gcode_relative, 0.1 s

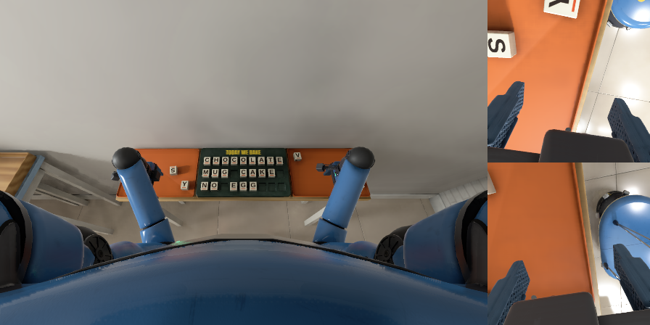R 380 -359 85, 0 0 -100, -100 0 0, 94. L 380 360 85, 0 0 -100, -100 -1 0, 94. Base. Head 0 62. Camera 95 0 821, 47 0 -88, 0 -100 0

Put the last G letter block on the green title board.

M2
